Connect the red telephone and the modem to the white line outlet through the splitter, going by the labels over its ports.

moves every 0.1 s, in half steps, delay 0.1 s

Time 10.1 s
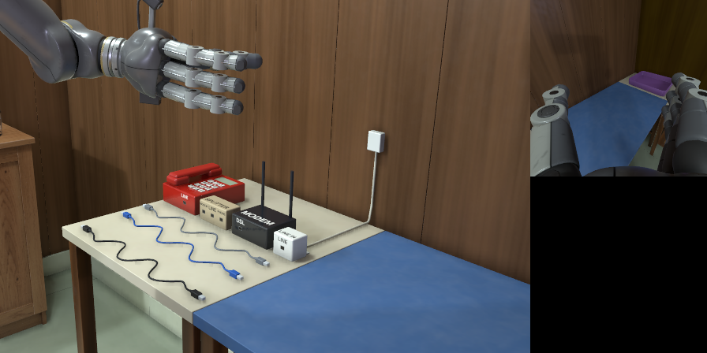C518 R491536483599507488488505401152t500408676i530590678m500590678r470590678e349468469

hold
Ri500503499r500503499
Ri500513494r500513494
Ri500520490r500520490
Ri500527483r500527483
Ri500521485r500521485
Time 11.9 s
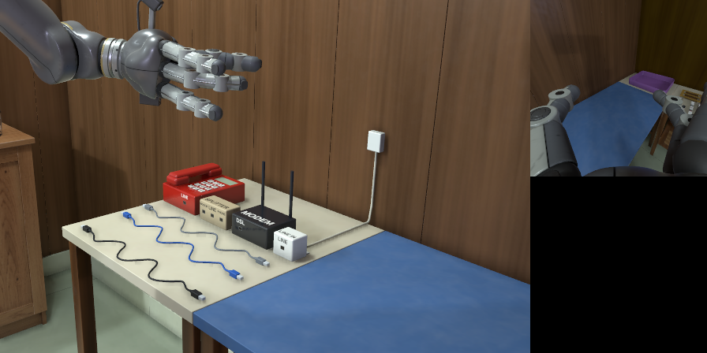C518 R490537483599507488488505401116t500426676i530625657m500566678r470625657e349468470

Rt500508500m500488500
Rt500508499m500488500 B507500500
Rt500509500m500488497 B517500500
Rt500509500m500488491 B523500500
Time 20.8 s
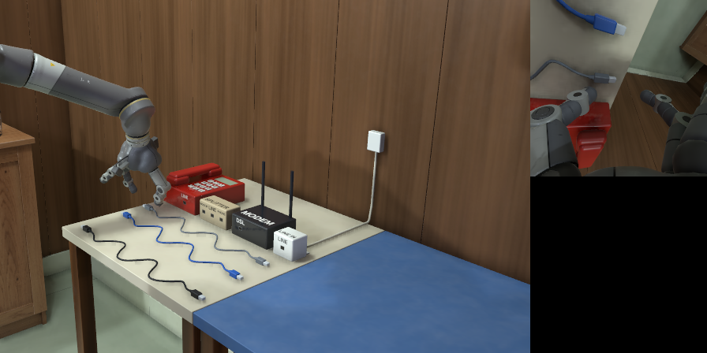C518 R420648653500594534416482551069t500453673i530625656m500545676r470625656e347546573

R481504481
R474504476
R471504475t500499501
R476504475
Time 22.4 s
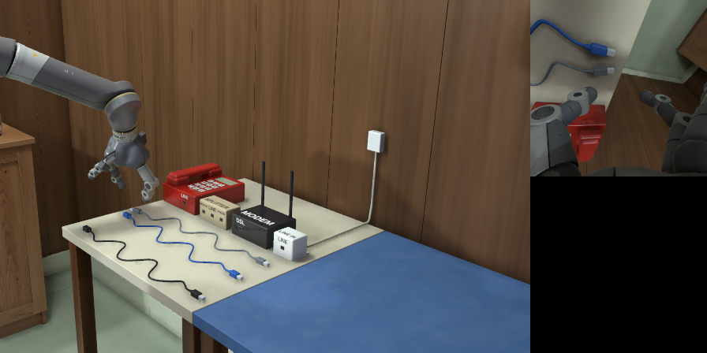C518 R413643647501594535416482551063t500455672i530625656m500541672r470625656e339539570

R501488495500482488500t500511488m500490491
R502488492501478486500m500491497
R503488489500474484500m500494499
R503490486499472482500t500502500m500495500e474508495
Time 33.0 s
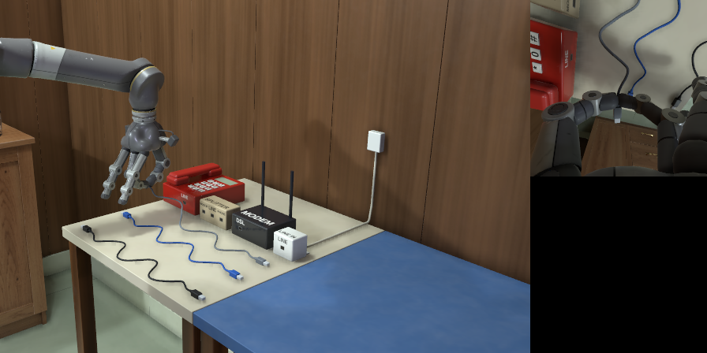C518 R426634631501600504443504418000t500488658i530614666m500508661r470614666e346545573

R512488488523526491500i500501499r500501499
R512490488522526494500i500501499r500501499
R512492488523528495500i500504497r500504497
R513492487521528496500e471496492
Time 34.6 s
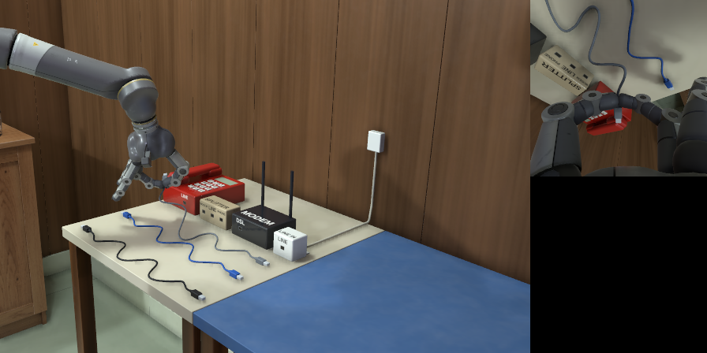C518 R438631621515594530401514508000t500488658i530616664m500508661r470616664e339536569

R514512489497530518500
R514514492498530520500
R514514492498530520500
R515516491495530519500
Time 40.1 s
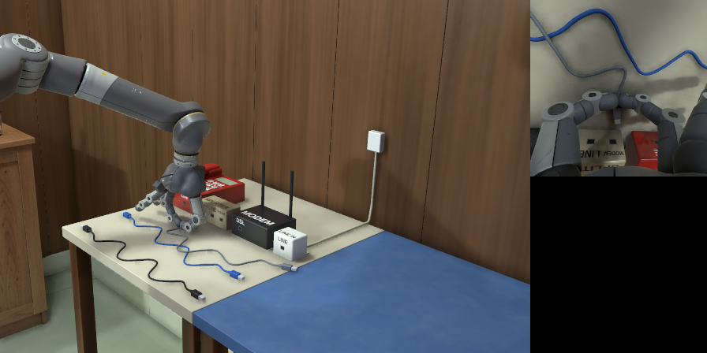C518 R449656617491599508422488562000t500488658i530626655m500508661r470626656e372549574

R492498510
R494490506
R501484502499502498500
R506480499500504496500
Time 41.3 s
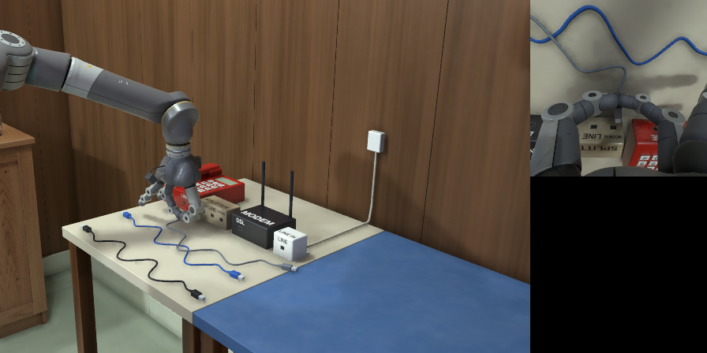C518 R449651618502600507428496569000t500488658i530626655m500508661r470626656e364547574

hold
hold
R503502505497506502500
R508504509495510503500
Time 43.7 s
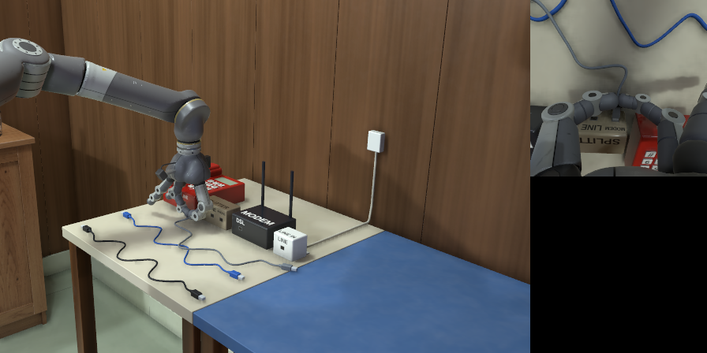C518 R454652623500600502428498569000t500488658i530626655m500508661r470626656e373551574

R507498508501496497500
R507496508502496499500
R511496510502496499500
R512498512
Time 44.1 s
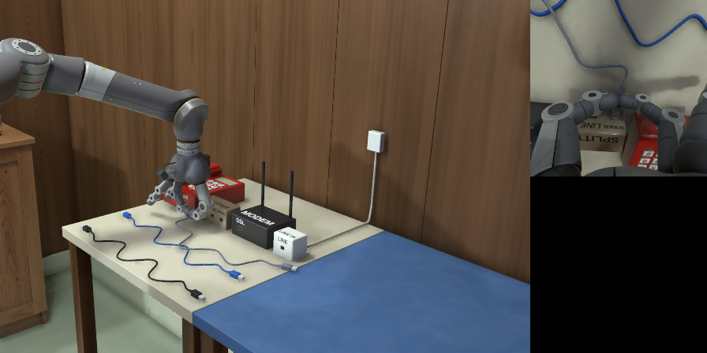C518 R454651623501600503426499567000t500488658i530626655m500508661r470626656e373551574

R514498512
R517496516502500499500
R520496518
R515500514
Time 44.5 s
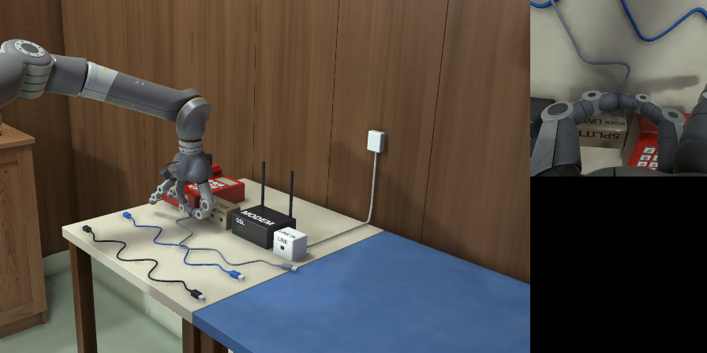C518 R456651624501600503425499566000t500487659i530626655m500508661r470626656e375552574

R513500513
R506502510
R501502506
R497504502
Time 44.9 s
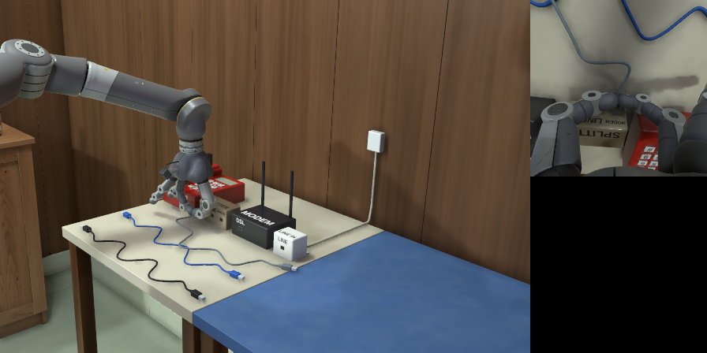C518 R456651624501600503425499567000t500487659i530626655m500508660r470626656e375552574

R495508499
R495506499
R496506498
R496506498
hold
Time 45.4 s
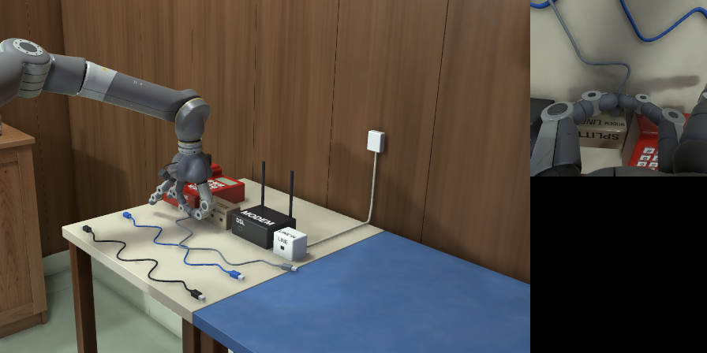C518 R455651624502600504425499567000t500487658i530626655m500508660r470626656e373551574

hold
Rt500493500i500498501m500511500r500498501
Rt500485500m500519499
Rt500483501m500520500
Rt500491500m500508501
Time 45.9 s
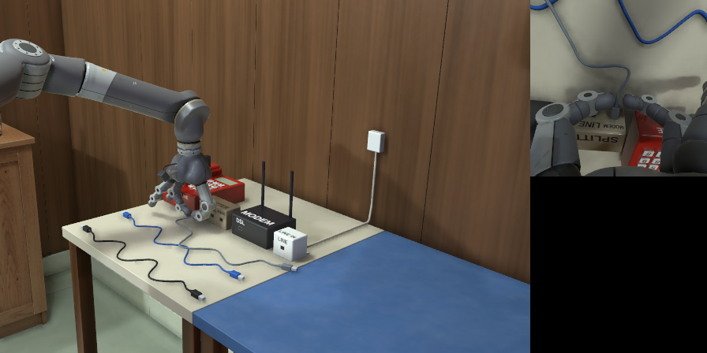C518 R455652624501600503425499566018t500479658i530624657m500520659r470624657e373552574

Rt500498500i500501500m500500501r500501500
Rt500502499
R493490497t500502500
R485476490e475486501
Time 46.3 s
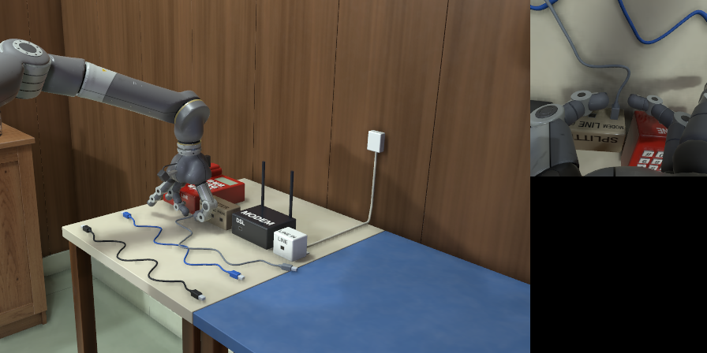C518 R455652624501600503425499566026t500474658i530626656m500523660r470626656e373552574

R470466485501498497500
R453466477504494495500
R445470475509486495500
R450476479513478490500
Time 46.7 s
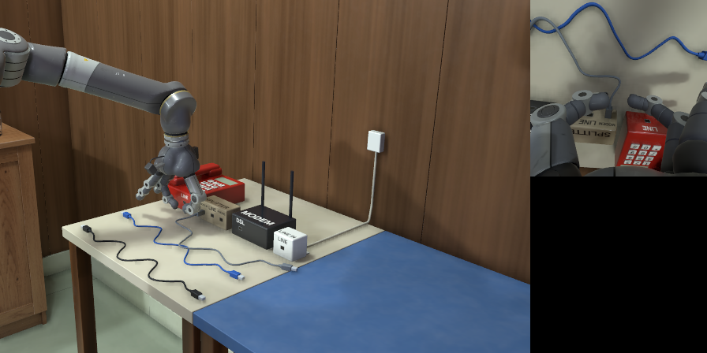C518 R447645620503600506423499563025t500475658i530625657m500523660r470625657e363546574

R456484482517474485500
R456488482518474484500
R458490481517474485500
R458490481514472485500e430488481
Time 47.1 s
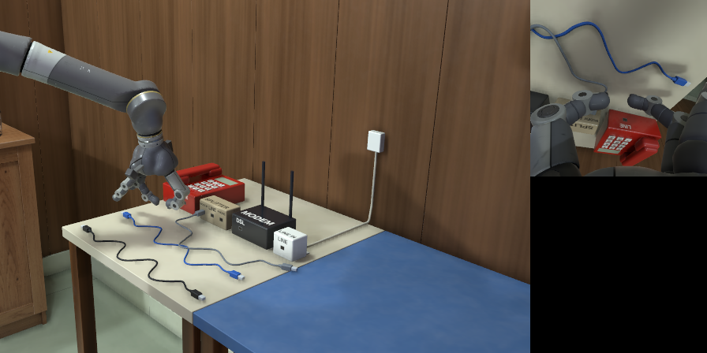C518 R437641616511597521412500547025t500475658i530625657m500523660r470625657e345538571

R456492482510470485500e434488479
R454492481506468487500e441490480
R453492480503466489500e448490480
R454494479498466489500
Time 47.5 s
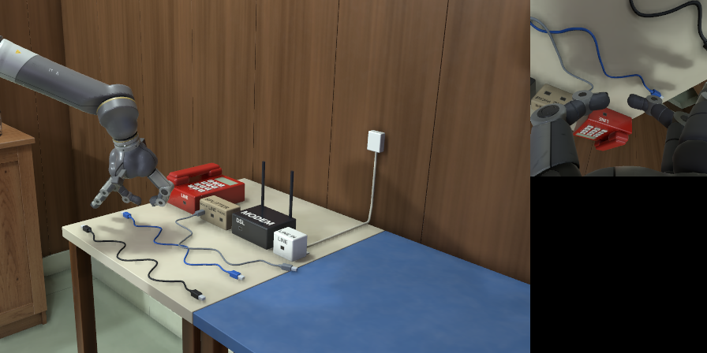C518 R427639612515594531404507525025t500475658i530625657m500523660r470625657e331535566

R454494481495466491500
R454494481493466492500
R455496480495466491500
R455498480495466491500e458504481
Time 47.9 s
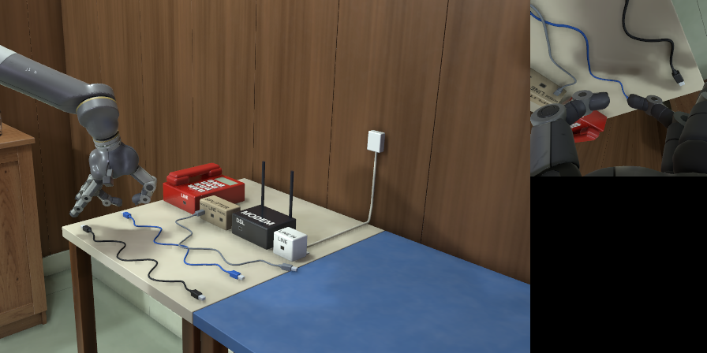C518 R416638608514594532401515498025t500475658i530625657m500523660r470625657e321533562

R457496484495466491500e461506482
R457498484495466491500e464502480
R459500483496466493500e468504482
R462498483496466493500
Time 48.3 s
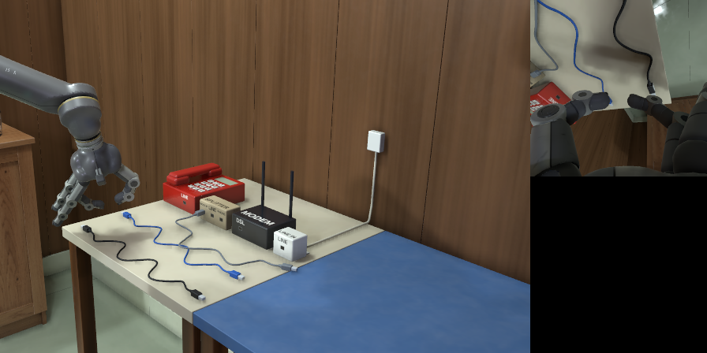C518 R407637604512594532406521472025t500475658i530625657m500523660r470625657e312533557

R466500486495466491500
R466502486497466490500
R467502487497466490500
R471502487497466490500
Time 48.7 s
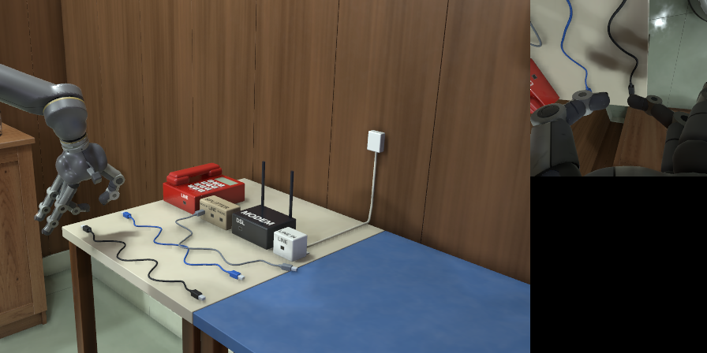C518 R399637600510594532419526448025t500475658i530625657m500523660r470625657e305535553

R476504491497468490500e476518487
R481504493498472492500e478522490
R490504495499478494500e488516496
R496504498499484494500
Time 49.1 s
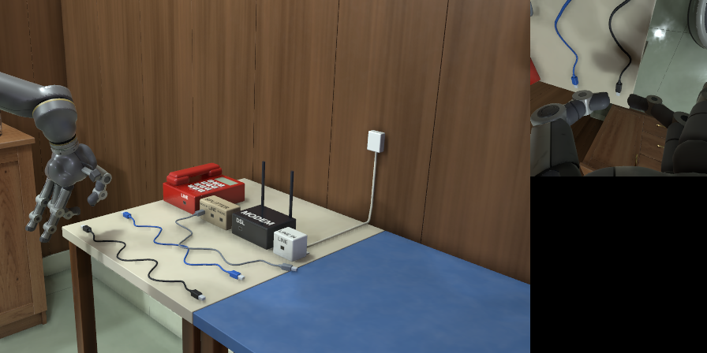C518 R394638598509594532436530430025t500475658i530625657m500523660r470625657e299538550

R499504498498490497500
hold
hold
R500504500495500503500t500503500m500496500
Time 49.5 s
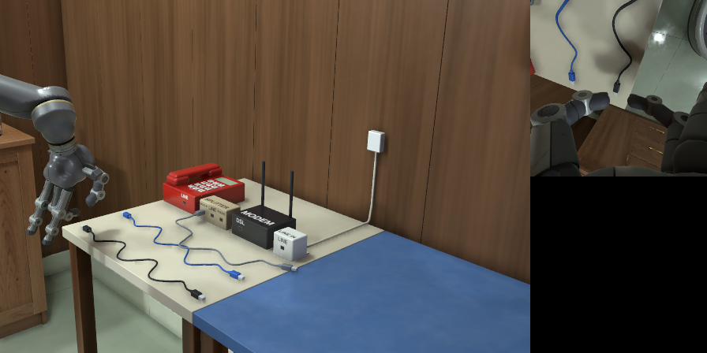C518 R393639598509594532441531426025t500475658i530625657m500523660r470625657e298540550

R499508503489500505500t500501499i500499501m500496498r500499501
R502514508484500508500t500506497i500497503m500488495r500497503
R505518511477500509500t500501499i500499500m500498499r500499500
R507522515472500512500t500505498i500498502m500492497r500498502
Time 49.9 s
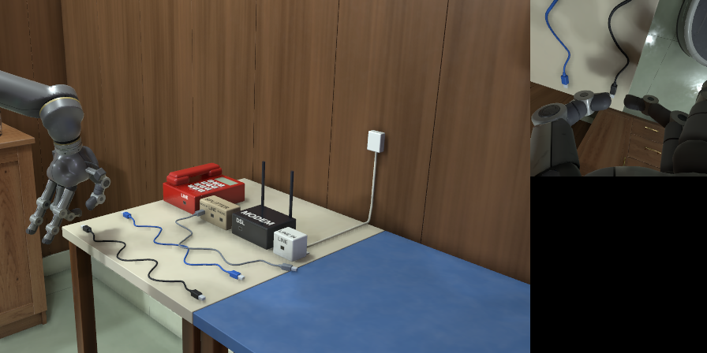C518 R393641599505597523440521423014t500478656i530623658m500515657r470623658e301540552

R508526516470500511500t500500502i500502498m500504503r500502498
R509528518471498510500
R506528517474498511500
R506530513480500510500i500503497r500503497
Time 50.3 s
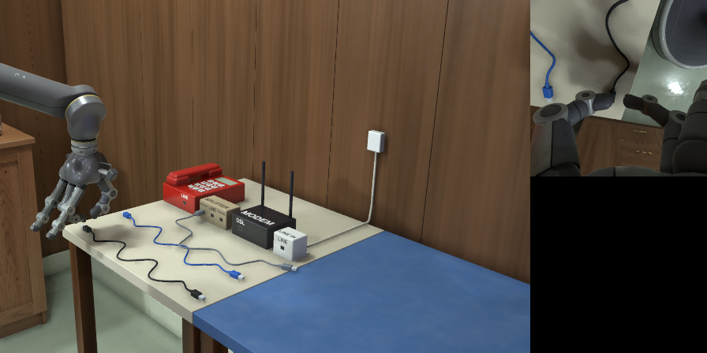C518 R395647602496600500440498420015t500479658i530622660m500518660r470622660e313542561

R502530508485500507500e532528522
R499528503
R500524500498500501500
R499522498
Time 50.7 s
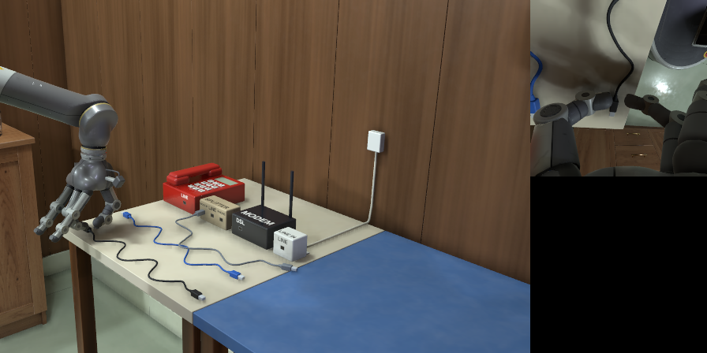C518 R395654603492599490440488421017t500479658i530622660m500519660r470622660e320547566

R499520498
R499512498i500504496
hold
hold
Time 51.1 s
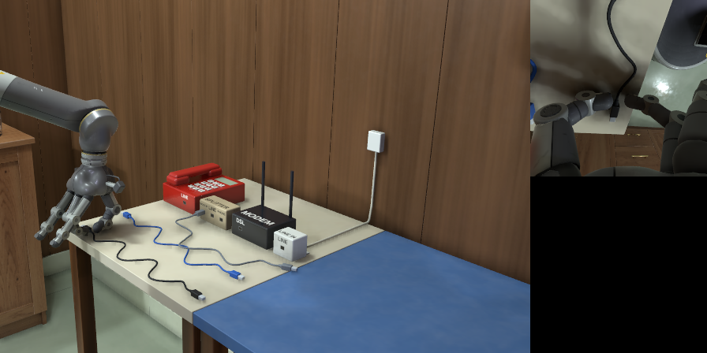C518 R395656604492599491440488421016t500479657i530622660m500519660r470622660e321549566

Rt500504501i500503497m500495500r500503497
R499502498
Rm500495500
Rt500503501m500495500
Rt500503501m500495500
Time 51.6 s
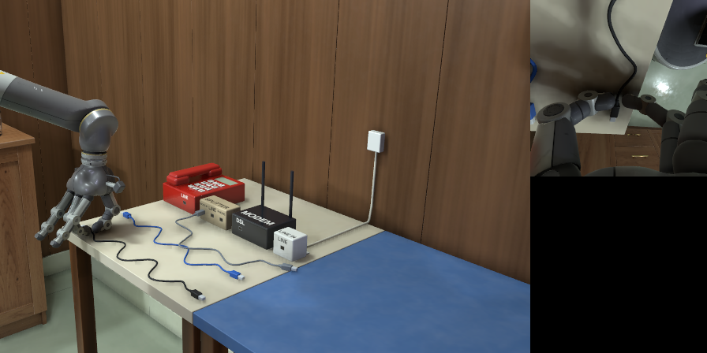C518 R395656604492599491440488421008t500483657i530621660m500514660r470621660e321549566

Rt500503501m500495500
Rt500504501m500495500
Rt500504500m500495500
Rt500499500m500498499
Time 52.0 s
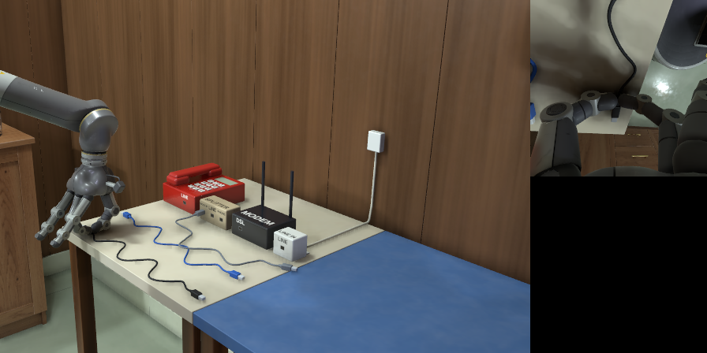C518 R395656604492599491440488421000t500486658i530621660m500509661r470621660e321549566

Rt500503498i500502498m500494496r500502498
R498502497i500501499r500501499
R499496498i500501499m500494497r500501499
R502480499i500501499r500501499
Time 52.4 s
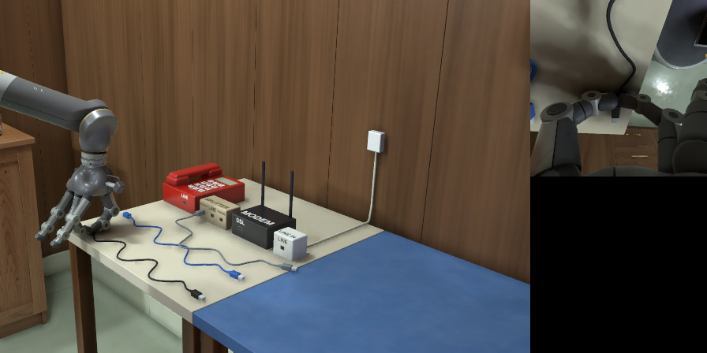C518 R395656603492599491440488421000t500487657i530620661m500508660r470620662e321549566

R509460499i500501499
R523440500i500501499r500501499
R540432501503504498500i500501499r500501499e516468500
R543446502510514494500i500501499r500501499
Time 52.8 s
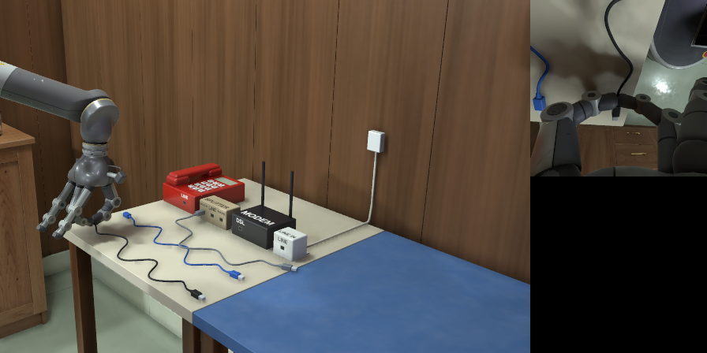C518 R397648603492599491440488421000t500487658i530617664m500508661r470617663e322544566

R538468501517522490500
R531480500522526489500
R529484501524526490500
R531488500524526490500i500504497r500504497
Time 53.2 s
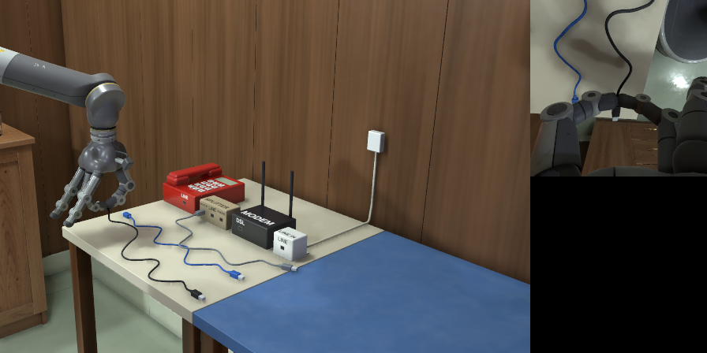C518 R406639604498600503429501430000t500487658i530615665m500508661r470615665e321539564

R531490500523526491500i500505496
R532492502521528492500r500504496e490500495
R532492502522528494500e491504496
R532494502520528495500r500502498
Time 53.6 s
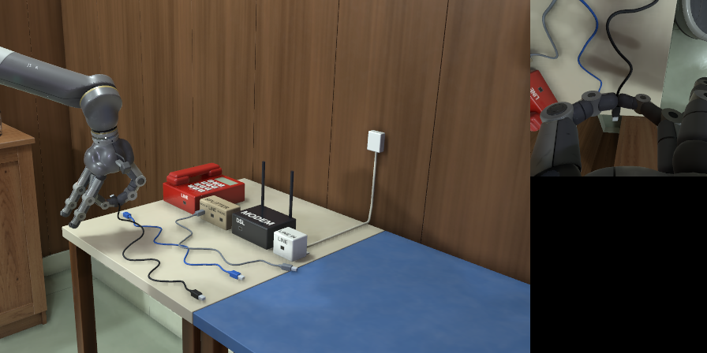C518 R413637605507598520416517448000t500487658i530617663m500508661r470618663e319538563

R534496503518530499500
R537498503513534502500
R539498502509534506500
R539498502507534508500
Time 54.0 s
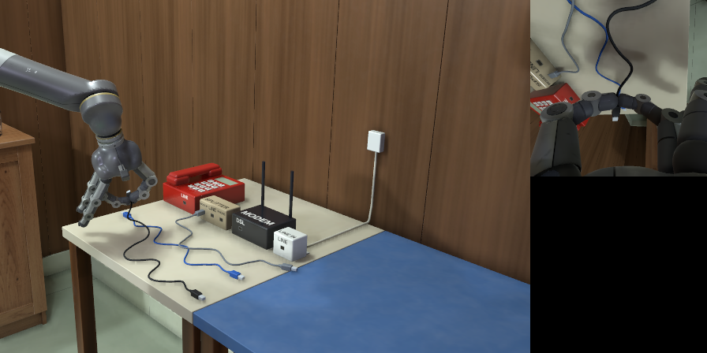C518 R421636606514594531407523472000t500487658i530618663m500508661r470615665e320537563

R540502504505534509500
R540504504505534509500e534504514
R540504504503534510500
R537504503503534512500
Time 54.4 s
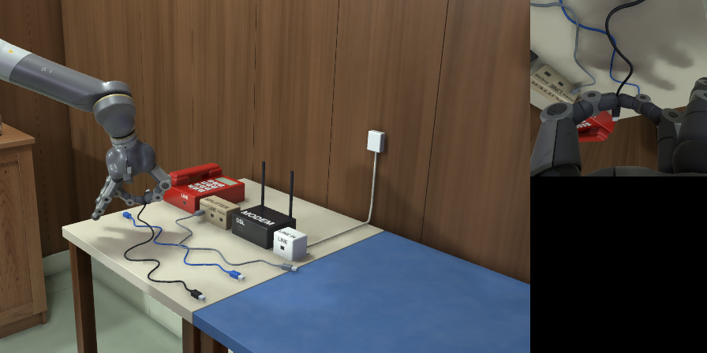C518 R430636606516594531402517499000t500487658i530618663m500508661r470615665e328536566

R537506503502532515500
R537508503500530516500
R535510504499530517500
R534510505498530520500
